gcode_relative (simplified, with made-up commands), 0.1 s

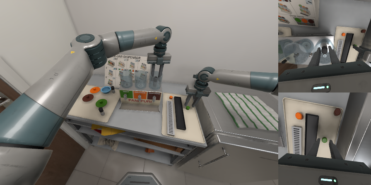R 599 -356 50, 0 0 -100, -16 -99 0, 41. L 672 -92 225, 0 0 -100, 6 -100 0, 34. Base. Head 2 42. Camera 140 0 581, 74 3 -67, 4 -100 0

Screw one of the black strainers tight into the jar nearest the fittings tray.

T2 G91 G1 X0.5 Y-0.3 Z-0.5 A0.0 B0.2 C11.2 S33.8
